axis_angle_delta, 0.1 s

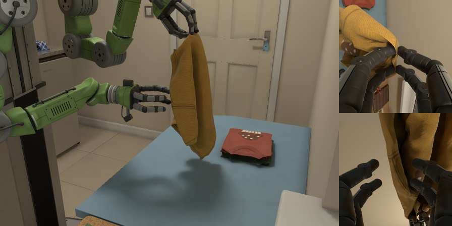R 461 -58 262, 100 -6 -3, 6 100 0, 49, tips 18 -33 147, 18 33 147, -18 33 147, -18 -32 147. L 531 10 464, 71 -19 -68, 66 -18 73, 0, tips 18 9 148, 18 -7 148, -18 -7 148, -18 7 148. Base. Camera 639 -957 574, -17 92 -36, 98 18 0

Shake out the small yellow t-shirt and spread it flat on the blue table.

right position: 1.9 -0.2 -0.1; rotation: -0.08 0.64 0.76 0.1; gripper: 5.0; thumb: 0.0 0.0 0.1; index: 0.0 0.1 0.0; middle: 0.0 0.1 0.0; ring: 0.0 -0.1 0.0
left position: -0.1 -0.1 0.1; rotation: -0.44 -0.85 0.27 0.1; gripper: 0.0; thumb: 0.1 -2.9 -1.8; index: 0.0 4.0 -2.9; middle: 0.0 4.0 -2.9; ring: 0.0 -4.2 -3.0
